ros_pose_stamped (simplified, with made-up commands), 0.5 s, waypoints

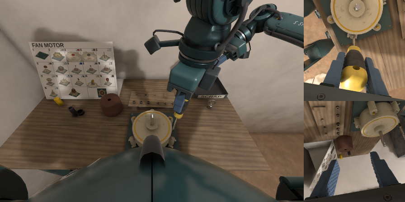R 507 -205 255, -20 72 -66, -97 -26 1, 52. L 298 -77 268, 1 2 -100, 82 -57 0, 31. Base. Head 0 49. Camera 107 0 491, 66 0 -75, 0 -100 0
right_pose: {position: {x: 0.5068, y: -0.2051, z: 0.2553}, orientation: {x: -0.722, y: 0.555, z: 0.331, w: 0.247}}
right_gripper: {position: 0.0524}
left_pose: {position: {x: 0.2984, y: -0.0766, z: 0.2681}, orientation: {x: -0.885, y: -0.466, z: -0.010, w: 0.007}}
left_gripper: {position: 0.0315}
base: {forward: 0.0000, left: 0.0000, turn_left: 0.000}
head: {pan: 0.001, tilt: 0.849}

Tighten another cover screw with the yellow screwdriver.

right_pose: {position: {x: 0.5074, y: -0.2049, z: 0.2548}, orientation: {x: -0.722, y: 0.556, z: 0.331, w: 0.247}}
left_pose: {position: {x: 0.2908, y: -0.0814, z: 0.2348}, orientation: {x: -0.825, y: -0.565, z: -0.008, w: 0.010}}
left_gripper: {position: 0.0003}
base: {forward: -0.0001, left: -0.0001, turn_left: 0.000}
